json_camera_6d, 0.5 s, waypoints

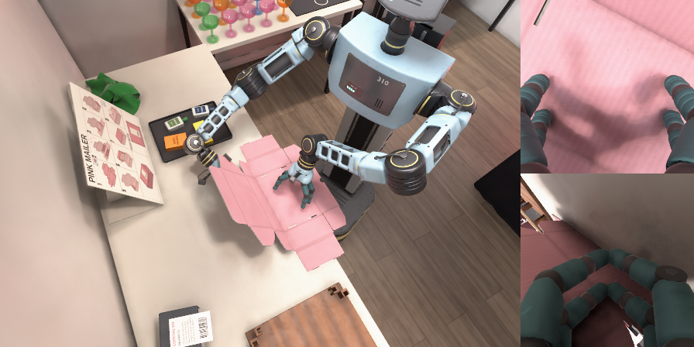R -69 51 1141, 71 68 21, -5 -24 97, 0, tips 19 -5 130, 19 8 130, -19 7 130, -19 -6 130. L 113 72 1162, -28 75 61, -80 -53 28, 103, tips 19 59 131, 19 -60 131, -19 -64 129, -19 65 129. Base. Camera 1886, 2 -49 -87
{"right": {"position": [-0.069, 0.051, 1.141], "rotation": [-0.705, 0.696, 0.136, -0.053, -0.243, 0.969], "gripper": 0.000, "thumb": [0.019, -0.005, 0.130], "index": [0.019, 0.008, 0.130], "middle": [-0.019, 0.007, 0.130], "ring": [-0.019, -0.006, 0.130]}, "left": {"position": [0.113, 0.072, 1.162], "rotation": [-0.531, 0.407, -0.743, -0.800, -0.529, 0.283], "gripper": 0.103, "thumb": [0.019, 0.059, 0.131], "index": [0.019, -0.060, 0.131], "middle": [-0.019, -0.064, 0.129], "ring": [-0.019, 0.065, 0.129]}, "base": [0.000, 0.000, 0.000]}

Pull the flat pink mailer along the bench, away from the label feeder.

{"right": {"position": [-0.123, -0.056, 1.179], "rotation": [-0.706, 0.696, 0.132, -0.054, -0.239, 0.970], "gripper": 0.000, "thumb": [0.019, -0.004, 0.130], "index": [0.019, 0.005, 0.129], "middle": [-0.019, 0.005, 0.129], "ring": [-0.019, -0.003, 0.130]}, "left": {"position": [0.118, 0.072, 1.157], "rotation": [-0.531, 0.402, -0.746, -0.801, -0.525, 0.287], "gripper": 0.088, "thumb": [0.019, 0.050, 0.131], "index": [0.019, -0.053, 0.132], "middle": [-0.019, -0.055, 0.131], "ring": [-0.019, 0.054, 0.131]}, "base": [0.000, 0.000, 0.000]}
